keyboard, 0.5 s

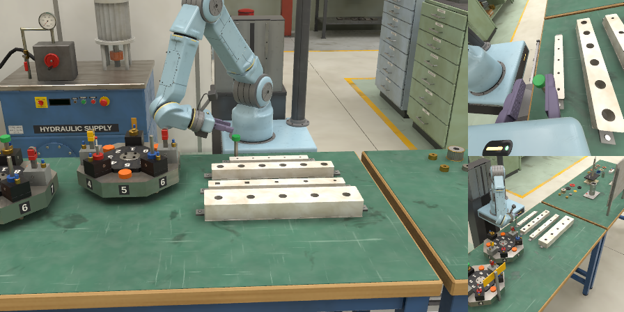R -17 548 1454, 92 34 18, 20 -1 -98, 35. Base. Camera 655, 0 40 92, 100 0 0

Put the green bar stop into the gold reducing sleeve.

> d18 f30 w6 q1
